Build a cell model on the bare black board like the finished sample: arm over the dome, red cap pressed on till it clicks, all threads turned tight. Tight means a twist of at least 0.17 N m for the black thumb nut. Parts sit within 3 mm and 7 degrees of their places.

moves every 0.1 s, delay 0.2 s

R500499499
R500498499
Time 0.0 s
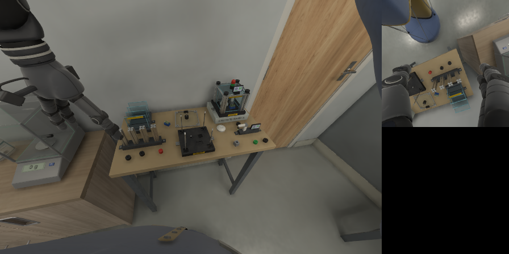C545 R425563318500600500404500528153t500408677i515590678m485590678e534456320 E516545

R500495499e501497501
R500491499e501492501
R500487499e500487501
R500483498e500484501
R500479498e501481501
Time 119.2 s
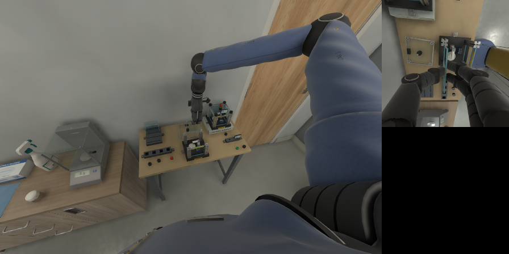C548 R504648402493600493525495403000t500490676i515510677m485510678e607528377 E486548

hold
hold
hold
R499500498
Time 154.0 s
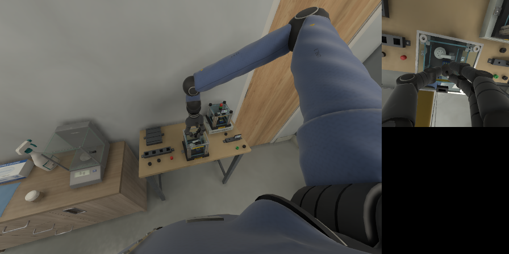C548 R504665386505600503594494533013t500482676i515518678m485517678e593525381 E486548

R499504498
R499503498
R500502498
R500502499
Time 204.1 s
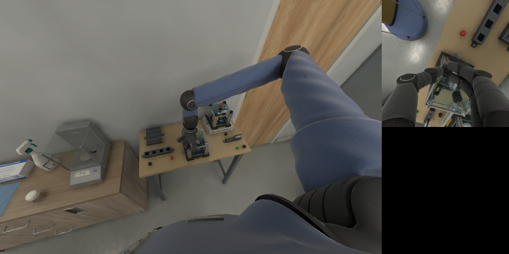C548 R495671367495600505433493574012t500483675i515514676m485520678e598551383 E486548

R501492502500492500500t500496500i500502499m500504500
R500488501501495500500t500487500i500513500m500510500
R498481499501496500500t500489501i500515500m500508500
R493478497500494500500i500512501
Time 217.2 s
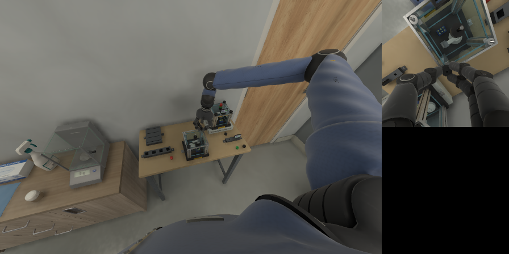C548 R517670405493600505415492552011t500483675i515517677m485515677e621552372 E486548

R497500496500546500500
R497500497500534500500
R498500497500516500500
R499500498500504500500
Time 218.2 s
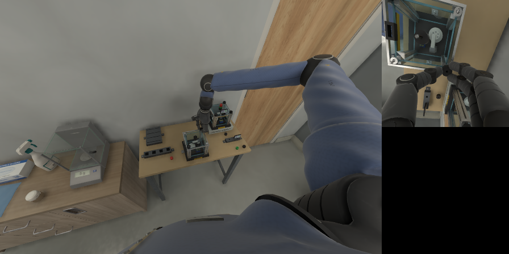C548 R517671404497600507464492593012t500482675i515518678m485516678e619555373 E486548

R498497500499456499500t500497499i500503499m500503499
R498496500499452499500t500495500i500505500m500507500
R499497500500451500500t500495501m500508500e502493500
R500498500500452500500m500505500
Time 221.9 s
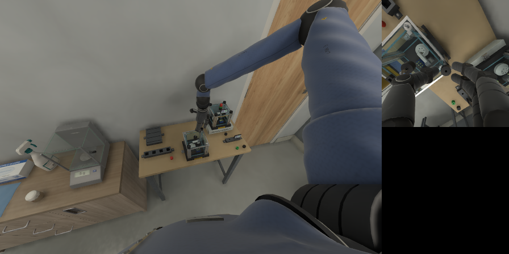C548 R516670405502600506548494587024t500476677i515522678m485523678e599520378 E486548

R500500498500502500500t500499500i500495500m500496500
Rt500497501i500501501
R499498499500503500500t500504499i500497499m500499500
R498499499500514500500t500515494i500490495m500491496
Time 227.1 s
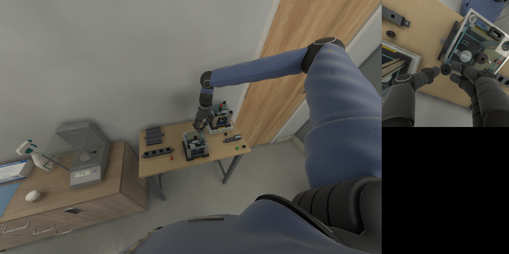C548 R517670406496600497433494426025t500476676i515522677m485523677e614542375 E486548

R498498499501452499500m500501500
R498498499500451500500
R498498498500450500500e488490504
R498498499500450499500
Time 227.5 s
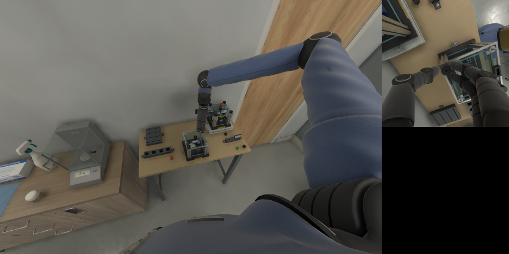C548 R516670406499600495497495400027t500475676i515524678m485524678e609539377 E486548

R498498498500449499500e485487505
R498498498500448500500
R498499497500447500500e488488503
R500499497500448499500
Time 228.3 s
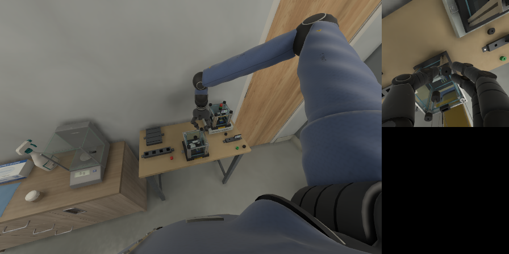C548 R516670405505600501600495492027t500475676i515524678m485524678e600527379 E486548

R500499498500450500500
R499498498500450499500
R500498497500450500500e498490498
R500498498500453500500
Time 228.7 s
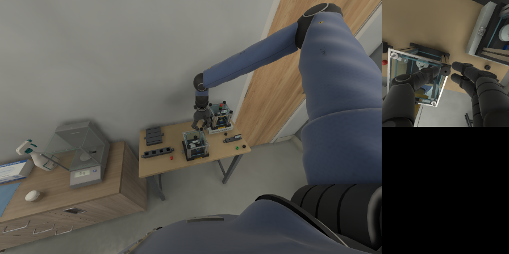C548 R516670405504600504579494561027t500475676i515524678m485524678e598521379 E486548

R500498498500469500500
hold
R500499499500498500500
R500499499
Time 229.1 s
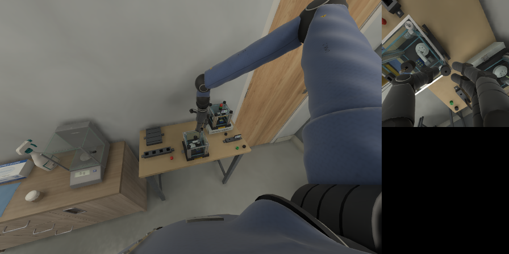C548 R516670405502600506543493590027t500475676i515524678m485524678e597518378 E486548

hold
Rt500502501i500496500m500497500
R499500497t500510500i500495500m500490500
R499501497t500510500i500495500e505511501
R499501497501501500500t500502500i500495500m500495500e508511500
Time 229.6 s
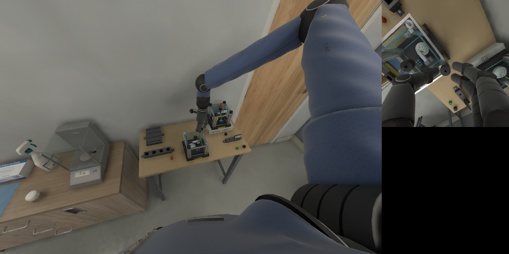C548 R516670405502600506543494590025t500476677i515522678m485523678e598518378 E486548

R500500499501502500500t500498500i500495500m500501500
R499500499500502500500t500505498i500497499m500496499
R498499499500504500500t500516494i500492496m500489496
R498499499500520500500t500520492i500489495m500486495
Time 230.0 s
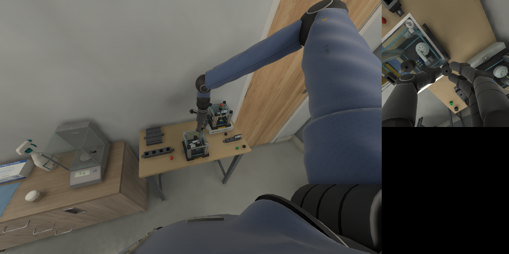C548 R516670405502600507545493589017t500479677i515518679m485518678e599520378 E486548

R498499500500538500500t500520491i500488495m500486494
R498499500500548500500t500520491i500487495m500485494
R498499501500550500500t500522490i500485494m500484493e499513503
R498499501500550500500
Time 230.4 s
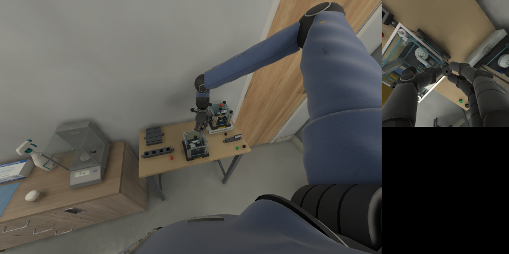C548 R516671405504600505574494567012t500482676i515517677m485516678e599524379 E486548

R498498501501551500500t500521491
R499498501501552500500e507515500
R499498502500552500500
R500498501500552500500
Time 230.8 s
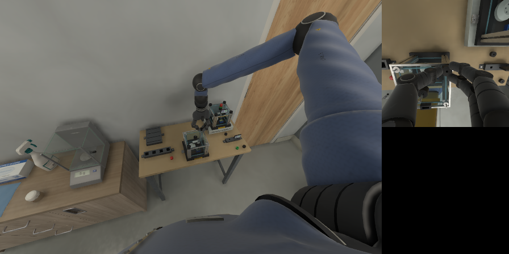C548 R516671405505600501600495499012t500483676i515517677m485516678e601529380 E486548

R500499501501552500500e509515499
R500499501501551500500
R500498500500552500500
R501498500500552501500e515515495
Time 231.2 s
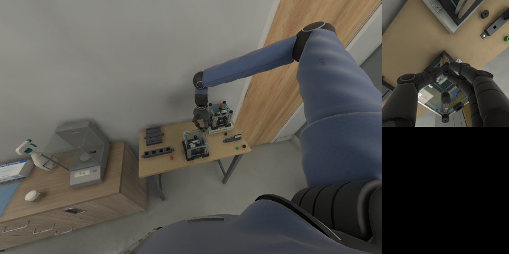C548 R516671406504600497571495430012t500483676i515517677m485516678e604536379 E486548

R501499500500552500500
R501498499500552500500
R500498499501550500500e514514495
R501499498501549500500t500519492i500486495m500485494
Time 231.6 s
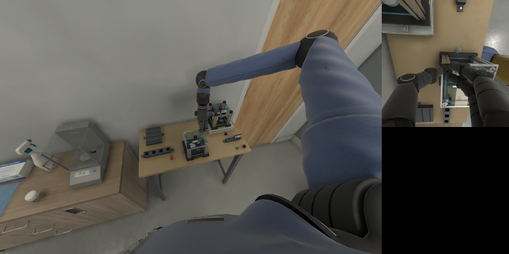C548 R516670406500600495503495400012t500483676i515517677m485516678e610541377 E486548

R501499498500549500500e512511495
R500499498500550501500
R500499498500550501500
R500498497500549500500e512512495
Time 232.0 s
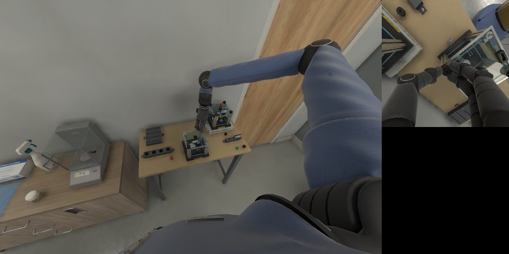C548 R517671406496600497436495423012t500483676i515518678m485516678e615547375 E486548

R499498497500548500500
R499499497500547500500e507508497
R499499497500547500500
R498498497500547500500
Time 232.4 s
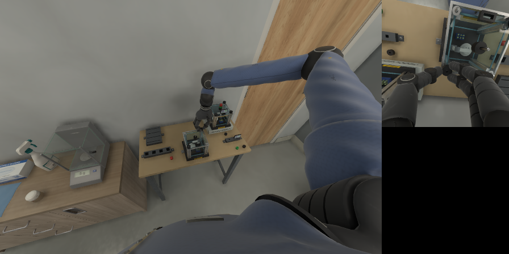C548 R517671406494600500401494485012t500482676i515517678m485516678e619550373 E486548

R498499497501548501500e504509498
R498499497501547501500
R498498497500547500500
R497499497500547500500e496506502
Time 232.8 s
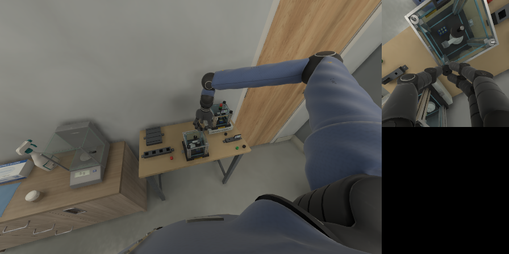C548 R517670405495600504414493551012t500482676i515517678m485515678e620553372 E486548

R497498498500536500500t500518492i500487495m500487495
R498498498500517500500
hold
hold
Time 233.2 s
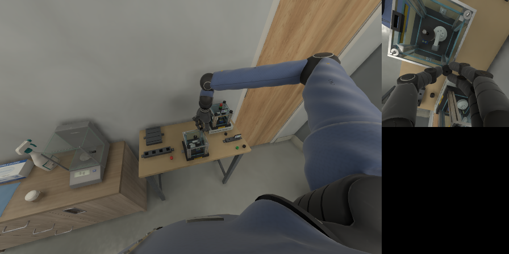C548 R517670404497600506456493589012t500482676i515517678m485516678e619554373 E486548

R499497499t500513495i500491497m500490497
R498497499501497500500t500504499i500497499m500497499
R498496500501484500500t500499500i500501500m500501500e499483501
R498496500500469500500t500498500i500502500m500502500e498479501
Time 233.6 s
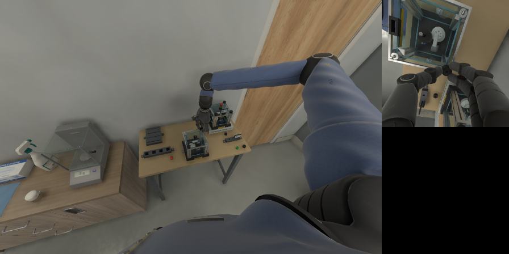C548 R517670404497600506455493589013t500482677i515518678m485516678e619554373 E486548

R498496501500459500500t500497500i500503500m500503500
R500499500500455500500t500498499i500505500m500505500
R501498501500453500500t500496499m500507500e501492499
R501498500500452499500t500496499i500503500m500505500
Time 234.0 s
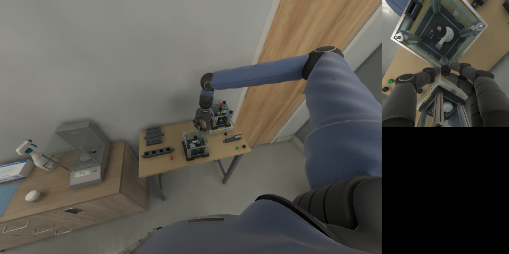C548 R517670405495600504416493554021t500477677i515521678m485519678e619549373 E486548

R499498500500452499500t500497500i500502500
R499499499500453500500t500499500e497494501
R499498499500452500500t500501500
R499498499500453500500e493491503
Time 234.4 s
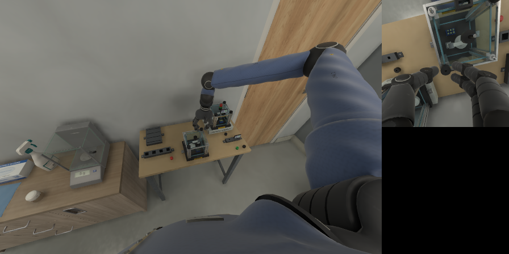C548 R517670405494600501401494487029t500473676i515524678m485524678e617544374 E486548

R498498500500454500500
R498498500500454499500e493499504
R499499499500452499500
R498499499500451500500e488493505
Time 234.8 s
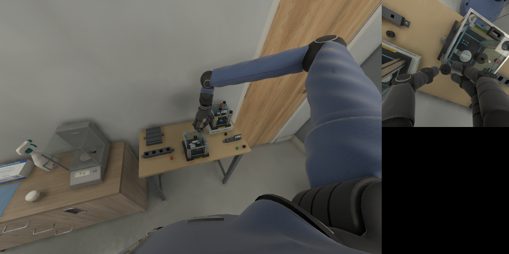C548 R517670406496600497432495427028t500474676i515524678m485524678e614541375 E486548

R498499499500450500500
R498498499501450499500
R498498499501449499500e485487505
R498498499500448500500
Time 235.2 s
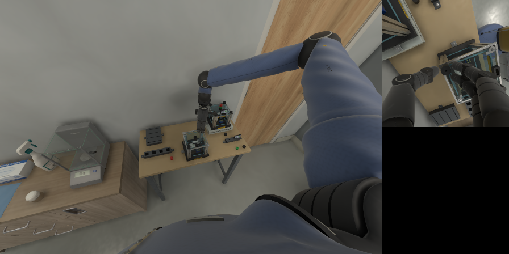C548 R516670406499600495498495400028t500474676i515524678m485524678e609538377 E486548

R499498498500447500500
R499498498500448499500e486487504
R499499498500448499500
R498498498500448500500e488486502
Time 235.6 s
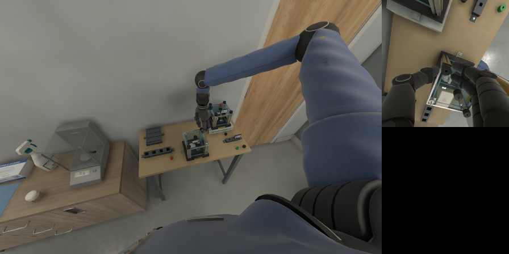C548 R516670405503600497568495427028t500474676i515524678m485524678e603532379 E486548

R499499497500448500500
R499497497501448500500
R500498497500449500500e493489500
R500498498500449500500
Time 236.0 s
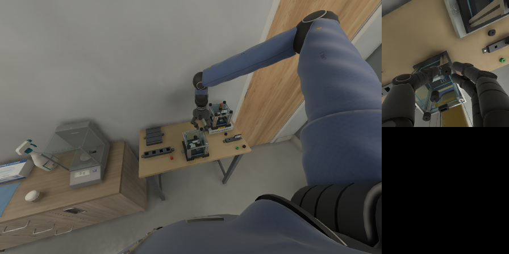C548 R516670405505600501600495495028t500474676i515524678m485524678e599525379 E486548

R499498498500449499500
R499499497500450500500e498488498
R500498498500450500500
R501498498500454500500
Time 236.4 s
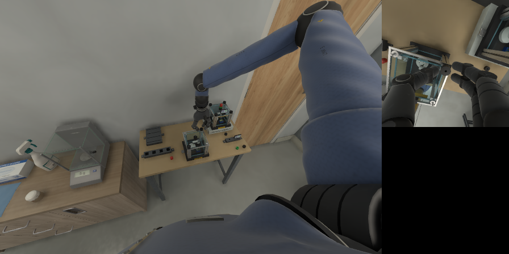C548 R516670405504600505577494564028t500474676i515524678m485524678e597519379 E486548

R500498498500473500500
R500499498500491500500
R499499499
hold
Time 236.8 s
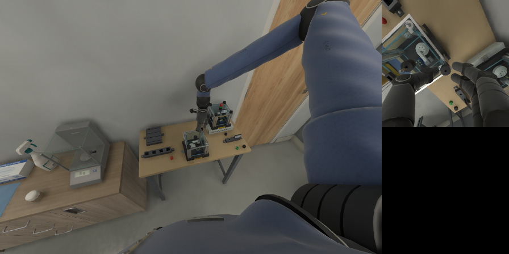C548 R516670405502600506543494590028t500474676i515524678m485524678e597516378 E486548

hold
Rm500499500
R499500497t500509500i500491500m500495500
R499502496t500510500i500490500e506512501
Rt500505500i500495500m500495500e509516501
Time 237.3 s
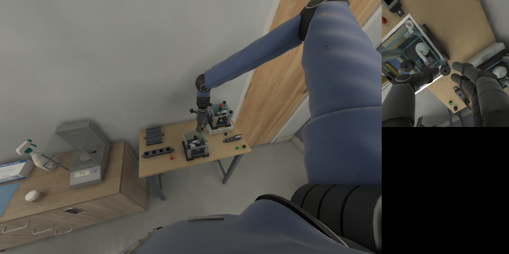C548 R516670405502600506544494590027t500475676i515524678m485524678e597517378 E486548

R500500499500502500500t500498500m500494500e510515500
Rm500494500e509514500
R499500499500505500500t500507498i500495499m500497499e510518500
R498498499501520500500t500517494i500488496m500491496e508521501
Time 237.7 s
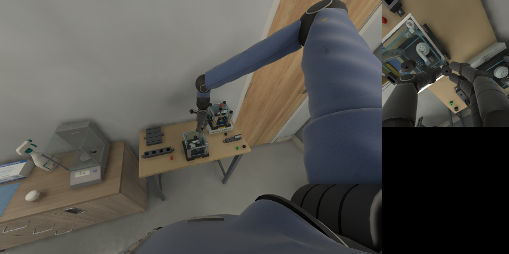C548 R516670404502600506545494589017t500479677i515518678m485518679e600522378 E486548

R497499499501537500500t500523491i500484494m500486493
R497499500500546500500t500519492i500486494m500487494
R497498500500548500500t500519492i500485494m500487494
R498498501500549500500t500520491i500484493m500486494
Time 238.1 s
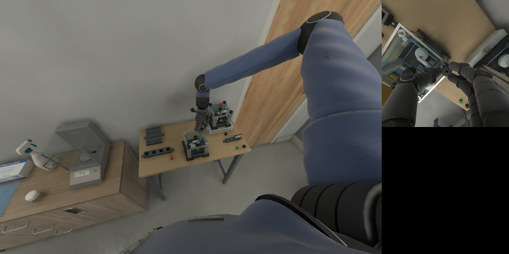C548 R516671404503600505574494567012t500482676i515517678m485516678e602529379 E486548

R498498501500550500500t500519491e500513502
R499498501500551500500t500518492i500485494m500487495
R499498501501551500500e504513500
R499498501501551500500
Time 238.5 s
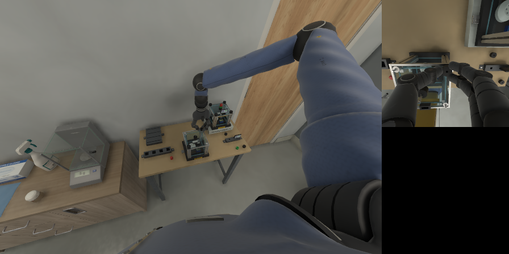C548 R515671405505600501600495501012t500482676i515517678m485517678e603535379 E486548

R500498501500549500500e504506499
R500498501500549500500e504504499
R500498500500550500500
R500498500500552501500e511513496
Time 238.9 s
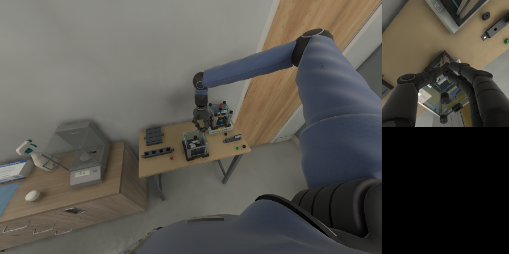C548 R516671406504600497574495433012t500482676i515517678m485517678e605538379 E486548

R500498500500552501500
R501498499501552500500
R500498499500551500500
R500498499500551500500e513511495
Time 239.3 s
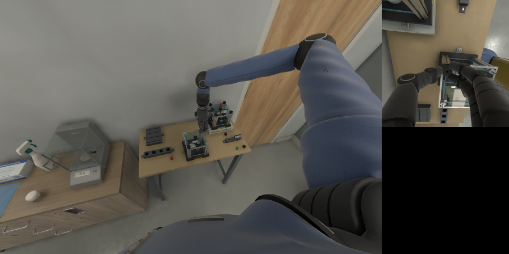C548 R516671406500600495508495400012t500483676i515517678m485517678e610543377 E486548

R500498498500550500500
R500498498501549500500
R500498498501549501500
R500498498500549501500e512511495
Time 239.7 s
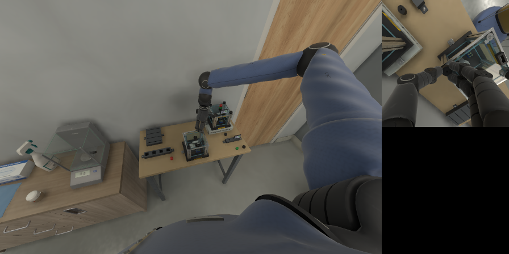C548 R517672406497600496438495421012t500483676i515517678m485516678e615549375 E486548

R499498497500549501500
R499498497500549500500
R498498497500548500500e506508497
R498498497500548500500
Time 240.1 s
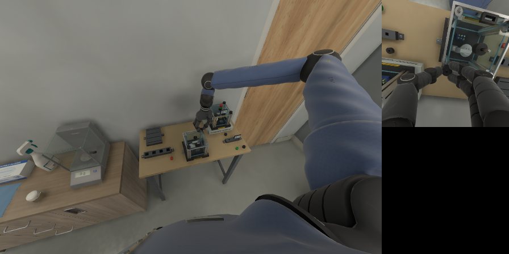C548 R517672406494600500402494482012t500483676i515517678m485516678e619553372 E486548

R498498497501548500500
R498498497501547500500e501508499
R498498497500548500500
R497498498500548501500e497506501
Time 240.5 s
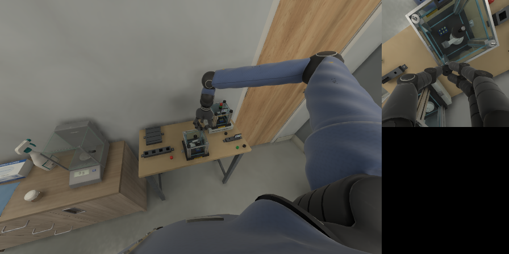C548 R517670405495600504413494549012t500482676i515517678m485516678e620554372 E486548

R497498498501542501500
R498498498501525500500
R498498499
hold
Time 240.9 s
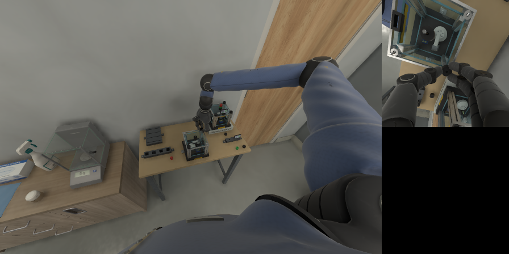C548 R517671404497600507459493591012t500482676i515517678m485516678e619558373 E486548

hold
R499497499t500512495i500489496m500492497e500496500
R499496499500497500500t500503499i500497499m500498499e499488501
R498496500500483500500t500499500i500501500m500501500e499482501
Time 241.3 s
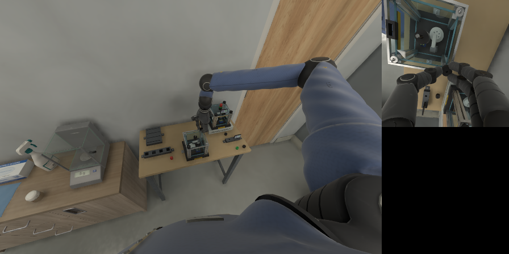C548 R517671404498600507462493592012t500482676i515517678m485516678e618557373 E486548

R498495500500468500500t500498500i500503500m500502500e501485500
R499495500500459500500t500498500i500504500m500504500e504492499
R500497500500455500500t500497499i500506500m500506500e505495498
R501498501500453500500t500496499m500506500
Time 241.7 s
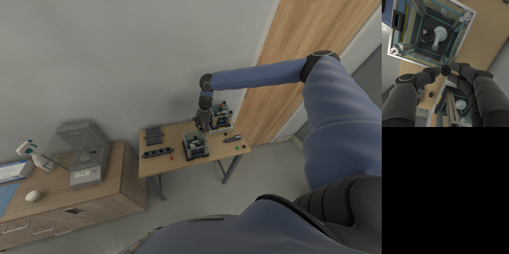C548 R516670405496600506435493576018t500478677i515519678m485518678e618551373 E486548

R500500500500452500500t500496499e499493500
R499500499500452500500t500498500
R499498500500452500500i500501500
R499498500500452500500e496491502
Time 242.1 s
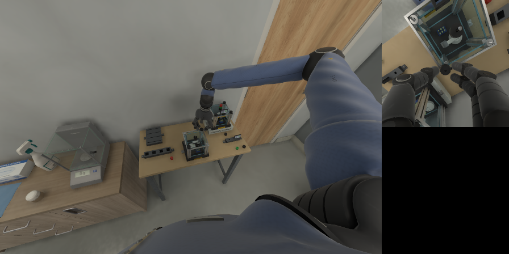C548 R517670405494600502402494517028t500474676i515524678m485524678e618548373 E486548

R499498500500452499500
R499498499500452499500
R499498499500451499500
R499498499500451500500e490491504
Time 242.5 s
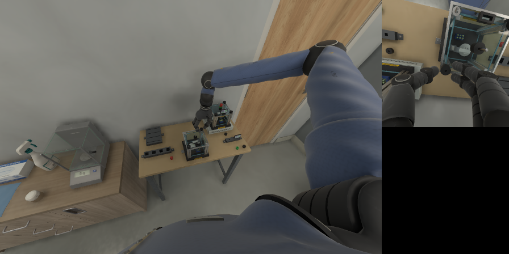C548 R516670406495600498414495449029t500473676i515524678m485524678e615543375 E486548

R498498500500451500500
R498499499500452500500
R498498499501453500500
R499498499501452499500
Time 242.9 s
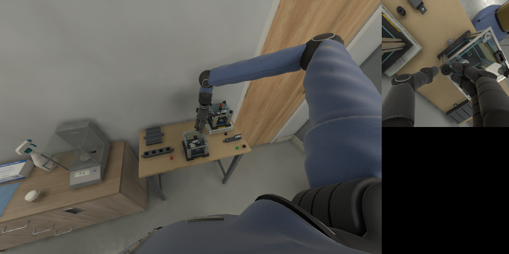C548 R516669406498600495468495405029t500474676i515524678m485524678e610539376 E486548

R498498498500450499500
R498499498500448499500
R498498499500448500500e487489504
R498498498500448500500
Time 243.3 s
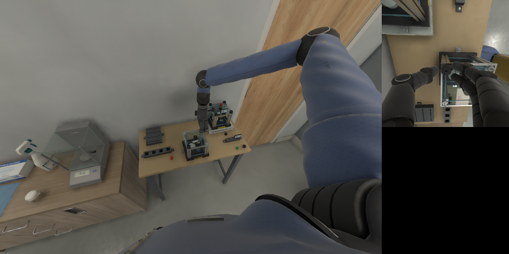C548 R516669406502600496538495408029t500474676i515524678m485524678e606535378 E486548

R498498497500447500500
R500499497501447499500e492487501
R499498498501448500500
R499498497500449500500
